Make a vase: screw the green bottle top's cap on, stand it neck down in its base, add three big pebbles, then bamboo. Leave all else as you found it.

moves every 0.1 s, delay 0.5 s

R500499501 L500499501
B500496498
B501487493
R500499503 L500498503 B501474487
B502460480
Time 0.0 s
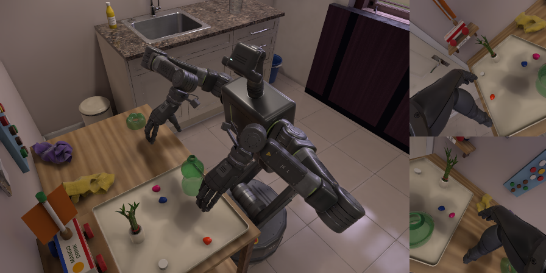C543 R466685448500600500415500448096t515488623i521606624m504606625r487607622l472604602e449649530 L512682379500600500585500553096t515512623i521394624m504394625r487393622l472396602e594669358

B502449474
B502441470
B502435467
B502433466
B502435466
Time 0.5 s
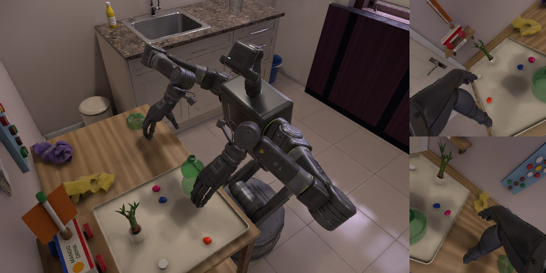C543 R460685458500600501413500450096t515488623i521606624m504606625r487607622l472604602e445649542 L503682388500600501587500550096t515512623i521394624m504394625r487393622l472396602e583669364

B502438468
B502444472
B502454477
B501465482
B501478488
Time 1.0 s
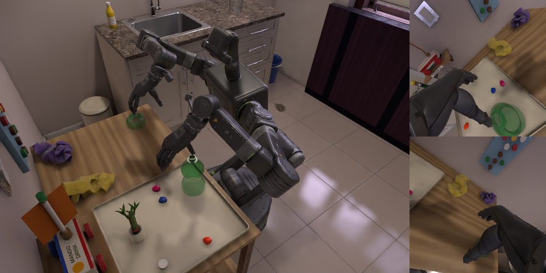C543 R439685499500600500408500461096t515488623i521606624m504606625r487607622l472604602e434649582 L474682425500600500592500539096t515512623i521394624m504394625r487393622l472396602e552669391

hold
hold
hold
hold
hold
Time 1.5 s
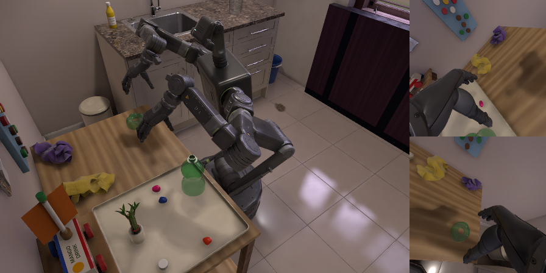C543 R428685528500600500405500468096t515488623i521606624m504606625r487607622l472604602e430649611 L456682451500600500595500532096t515512623i521394624m504394625r487393622l472396602e532670411

hold
hold
hold
hold
hold
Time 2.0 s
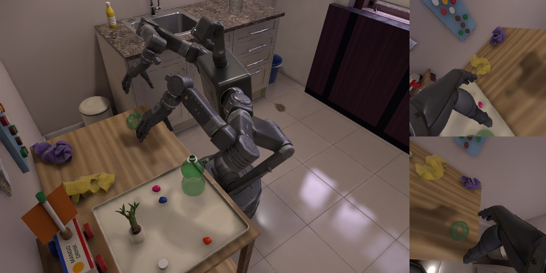C543 R428685527500600500405500468096t515488623i521606624m504606625r487607622l472604602e430649611 L457682450500600501595500532096t515512623i521394624m504394625r487393622l472396602e532669411

Li501500500r500511501l500502501
Li502500500m501500500r500542494l502524507
Li502500500m502500500r502563467l506554496
Lr503549448l507560468
Lr502522458l505537455
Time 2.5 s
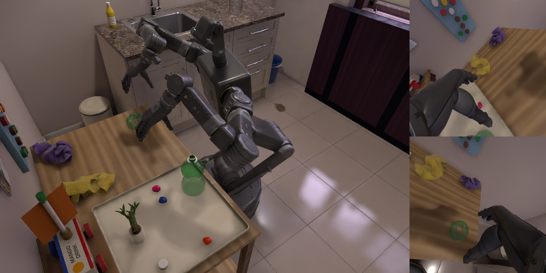C543 R428685527500600500405500468096t515488623i521606624m504606625r487607622l472604602e430649611 L457682450500600500595500532096t515512623i521394624m504394625r487393622l472396602e532669411

Ll501510466
Ll500500486
Li501502501r500499495l500499494
L505498498t500494501i500509501m500506500
L511497491t500489501i500514501m500512500
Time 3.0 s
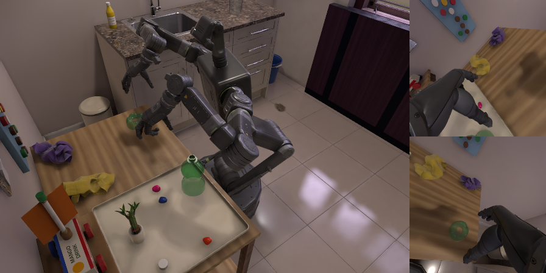C543 R428685527500600500405500468096t515488623i521606624m504606625r487607622l472604602e430649611 L457682450500600500595500532096t515512623i523394624m506394625r490460574l479462576e532669411

L521496479t500488501i500512500m500512500
L529494466t500487500i500510500m500512500
L533494456t500488500i500511500m500512500
L534495450t500487500i500510500m500512500
L530496447t500494500i500501500m500502500
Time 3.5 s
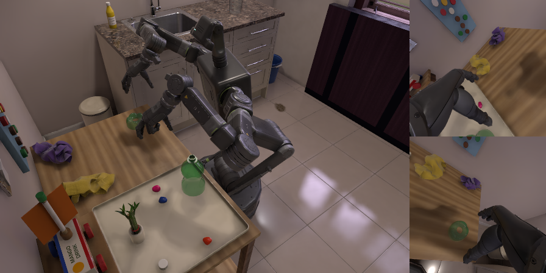C543 R428685527500600500405500468096t515488623i521606624m504606625r487607622l472604602e430649611 L458682449500600500595500532089t515506624i523404626m506400625r490460567l478461560e534670410

L526497445t501482498i500507499m500507498r500500497l501500498
L522498442t500498500i500502500m500503500r500500499l501500500
L519500441t500491499i500507499m500507499r500500499l500500499
L515502441t499506501i500498500m500500501r500500501l500500501
L510503440i500498500r500500501
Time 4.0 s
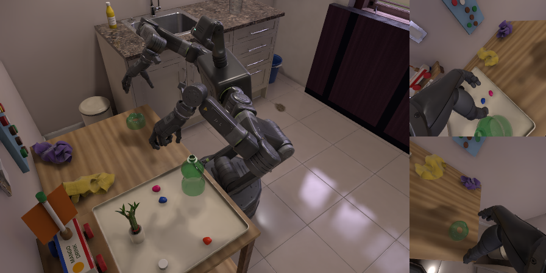C543 R428685527500600500405500468096t515488623i521606624m504606625r487607622l472604602e430649611 L473680428500600501595500532055t515488624i523419626m506417625r490460566l478461560e554678411

L505506440
L501508441
L497512441
L493515442
L489520444
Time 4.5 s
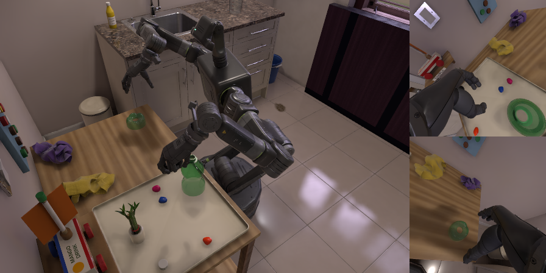C543 R428685527500600500405500468096t515488623i521606624m504606625r487607622l472604602e430649611 L481681398500600501595500532047t515483624i523422625m506421625r490460566l479461559e563681413

L486524447
L483530451e474495495
L482535456e473495495
L483541465
L486546474
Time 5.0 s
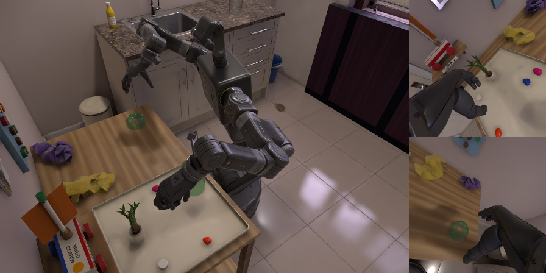C543 R428685527500600500405500468096t515488623i521606624m504606625r487607622l472604602e430649611 L479688369500600501595499532050t515485625i523421625m506421625r490460566l479461560e556680411

L489542484
L495532493
R501499502 L498518499
hold
L500500502
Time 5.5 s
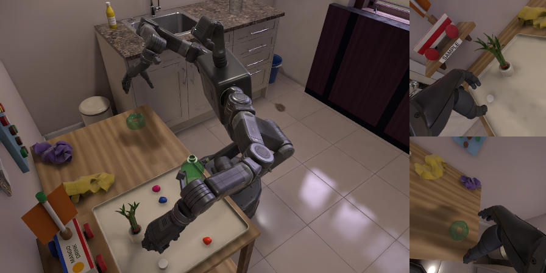C543 R428685527500600500405500468096t515488623i521606624m504606625r487607622l472604602e430649611 L471706349500600501595499532050t515485625i523421625m506421625r490460566l479461560e544679410

hold
hold
hold
hold
L501497502
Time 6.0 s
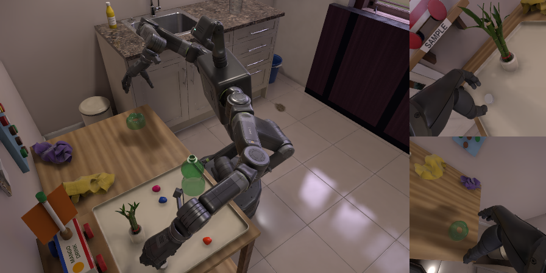C543 R428685527500600500405500468096t515488623i521606624m504606625r487607622l472604602e430649611 L470716347500600500595500532050t515485625i523421625m506421625r490460566l479461560e543682409

L501496503
hold
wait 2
L500507501t500497500i500502500m500502500
L500516501t501495500
L501527500t501487498i500505500m500505499r500500498l500500498
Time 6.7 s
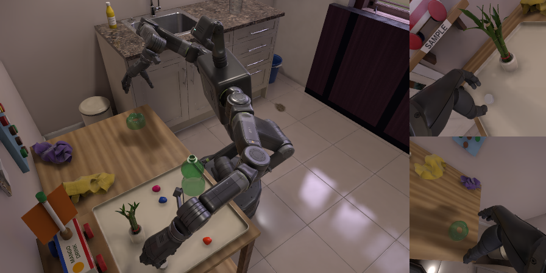C543 R428685527500600500405500468096t515488623i521606624m504606625r487607622l472604602e430649611 L470715347500600500595500532050t515485625i523421625m506421625r490460566l479461560e544681409

L501530500t500498500i500501500m500501500r500499500l501500500
L500528501t500503500r500500501l500500501
L500522502i500499500r500500501l500500501
L500512502
hold
Lt500501500
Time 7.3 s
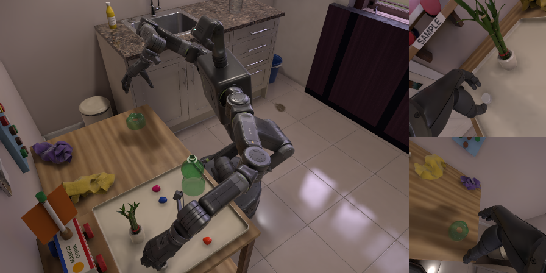C543 R428685527500600500405500468096t515488623i521606624m504606625r487607622l472604602e430649611 L470723347500600500595500532038t515477624i523424625m506424625r490460565l479461559e545684409

Lm501500500
hold
L501499501
L501497501
L501496501t500496500i500505500m500505500
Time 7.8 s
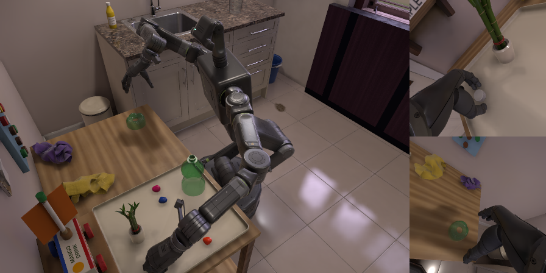C543 R428685528500600500405500468096t515488623i521606624m504606625r487607622l472604602e430649611 L470730347500600500595500532044t515482624i523424625m506423625r490460566l478461560e545685410

hold
Lt500496500i500505500m500505500
L500497502t500496500i500504500m500505500
Li500504500m500504500
Lt500496500i500504500m500505500
Lt500496500i500504500m500505500
Lt500496500i500504500m500505500
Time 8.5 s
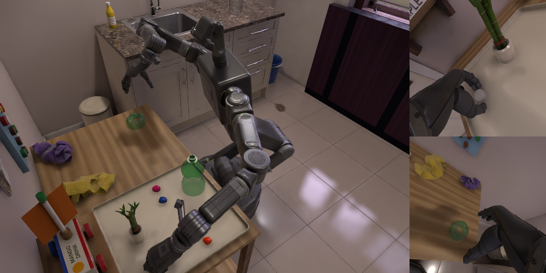C543 R428685527500600500405500468096t515488623i521606624m504606625r487607622l472604602e430649611 L470730347500600500595500532036t515479624i524428625m507428625r490460566l478461560e545685410

Lt500501500i500504500m500499500
Li500505500
Lt500492498i500502499m500504498
Lt501481495i499505498m499510497r500500497l501500498
Lt502481495i499505498
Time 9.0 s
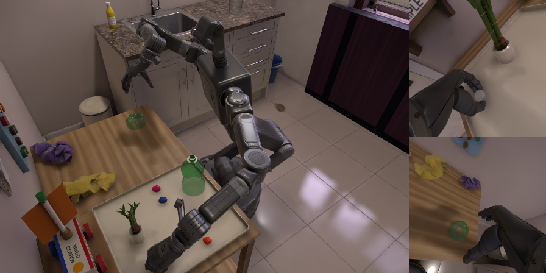C543 R428685527500600500405500468096t515488623i521606624m504606625r487607622l472604602e430649611 L470730347500600500595500532026t515475624i524434625m507434625r490460566l478461560e545685410

Lt502481495i499508498m499509497r500500497l501500497
L501494501t502480494i499509497m500510496r500500497
L501486501t501480494i498510497r500500497l501500497
L502474506m500511496r500500497
L504465516t501479494r500500497l500500498
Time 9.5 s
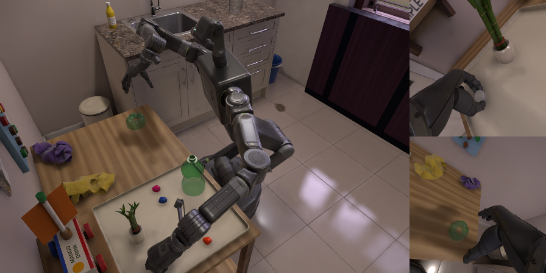C543 R428685527500600500405500468096t515488623i521606624m504606625r487607622l472604602e430649611 L470730347500600500595500532023t515473624i524436625m506435625r490460565l479461559e545685410

L507459526l500500498
L511457535r500499497l500499498
L512459540500501500500t501476492i499511496m499512495l500499498
L513460543t502473490i498513495m499514494
L512463545i498513496r499499499l500499499
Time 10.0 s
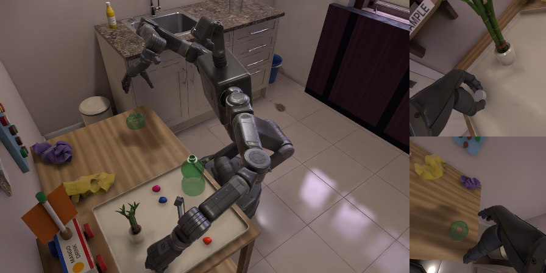C543 R428685527500600500405500468096t515488623i521606624m504606625r487607622l472604602e430649611 L470724348500600500595500532022t516473624i523436625m506435625r490460560l479461555e547683410

L513464546
L513465547500501500500r500499499l500499499
L513466547
L513467549501501500500
L513469549r499498499
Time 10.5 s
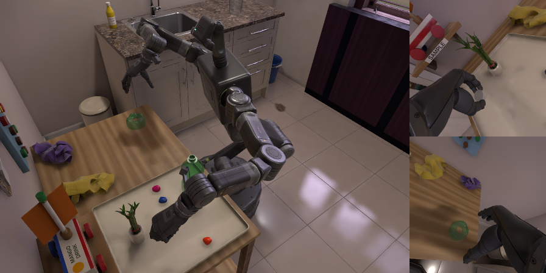C543 R428685527500600500405500468096t515488623i521606624m504606625r487607622l472604602e430649611 L475705365500600500595500531021t515472624i523436625m505436625r490459557l479460552e560682412

L514470550501501500500e503502500
L514471551
L514474552
L514476553501501499500
L514482552t501474491
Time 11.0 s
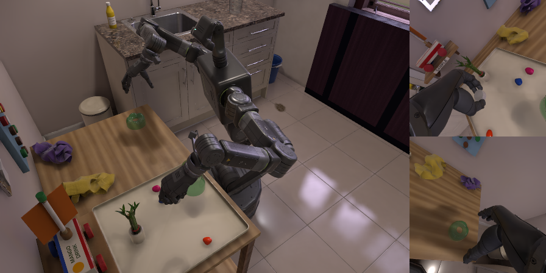C543 R428685527500600500405500468096t515488623i521606624m504606625r487607622l472604602e430649611 L481689387500600499595501531021t516472624i523436625m505435625r490458556l478459551e567682415

L513490548
L510500538501501500500
L506508524
L503510511
L501506504
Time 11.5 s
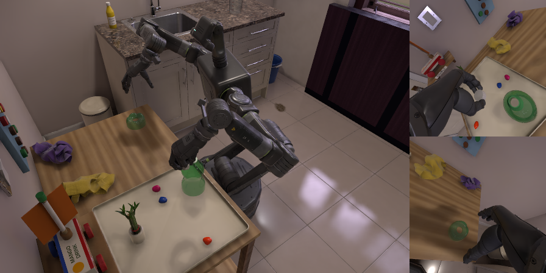C543 R428685527500600500405500468096t515488623i521606624m504606625r487607622l472604602e430649611 L488677412500600499595501530021t516472624i523436625m505435625r490457555l478459551e567682414

L500501502
hold
hold
L500504502
L501510503e506504502
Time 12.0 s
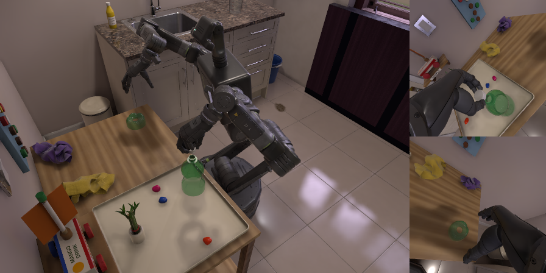C543 R428685527500600500405500468096t515488623i521606624m504606625r487607622l472604602e430649611 L492679424500600500596500529021t515472624i523436625m505435625r490457555l478459551e571683416

L501515503500499500500
L500515502500498500500
L500514501500494500500
L500510501500491500500
L501508501499489500500
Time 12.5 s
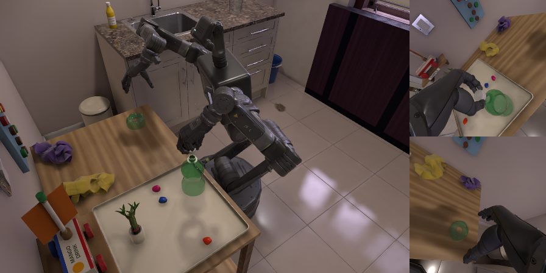C543 R428685527500600500405500468096t515488623i521606624m504606625r487607622l472604602e430649611 L492681425500600500596500529021t515472624i523436625m505435625r490457555l478459551e572683416

L500507501499490500500
L500505502500491500500
L500503502500493500500
L500502501500496500500
L500502501500500500500
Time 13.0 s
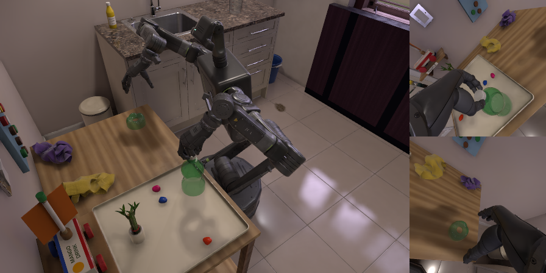C543 R428685527500600500405500468096t515488623i521606624m504606625r487607622l472604602e430649611 L492687425500600500592500539021t515472624i523436625m505435625r490457555l478459551e575685418

L500502500500508499500
L500502500500517499500
L500502501500528499500
L501502501500535500500e507506504
L500502501500534500500t500474490
